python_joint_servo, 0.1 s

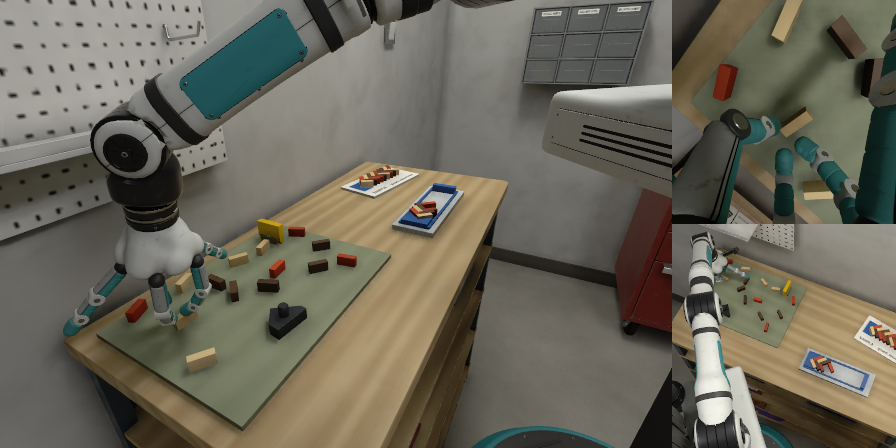R joints -82 78 42 -8 54 -133, 195 747 873, 14 10 -99, -76 -62 -17, 22, tips 0 -19 147, 113 -37 129, 11 15 147, -11 15 147, -113 -37 129. Torso joints 785. Base. Camera -266 585 1207, 88 -16 -45, -20 -98 -3
arm.servo_j([-1.431, 1.354, 0.733, -0.148, 0.935, -2.315])
arm.gripper.move(0.022)
arm.move_thumb(0.000, -0.019, 0.147)
arm.move_index(0.113, -0.037, 0.129)
arm.move_middle(0.011, 0.015, 0.147)
arm.move_ring(-0.011, 0.015, 0.147)
arm.move_little(-0.113, -0.037, 0.129)
torso.move(0.785)
base.move(0.000, 0.000, 0.000)

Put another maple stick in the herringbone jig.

arm.servo_j([-1.431, 1.360, 0.724, -0.144, 0.932, -2.319])
arm.move_index(0.114, -0.036, 0.128)
arm.move_little(-0.113, -0.036, 0.129)
